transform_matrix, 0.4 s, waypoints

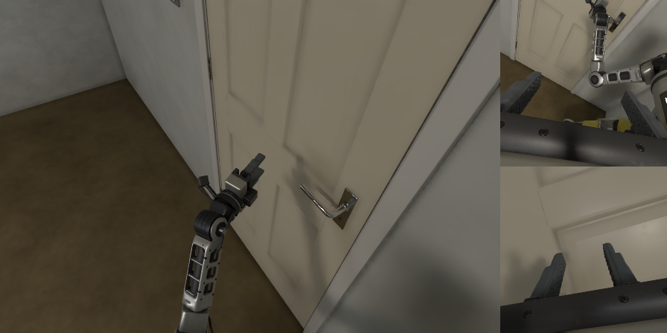R 423 -613 1074, 39 -92 7, -7 5 100, 52. L 335 103 1149, 5 -92 -40, -94 -18 29, 110. Camera -5 -286 1683, 54 -37 -75, -55 -83 2
right matrix: 0.919 -0.066 0.388 0.423 0.392 0.045 -0.919 -0.613 0.043 0.997 0.068 1.074; gripper: 0.052
left matrix: 0.332 -0.942 0.051 0.335 -0.360 -0.177 -0.916 0.103 0.872 0.285 -0.398 1.149; gripper: 0.110

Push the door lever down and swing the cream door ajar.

right matrix: 0.954 -0.015 0.299 0.336 0.270 -0.386 -0.882 -0.637 0.129 0.923 -0.364 1.068
left matrix: 0.332 -0.942 0.052 0.335 -0.360 -0.177 -0.916 0.103 0.872 0.285 -0.398 1.150
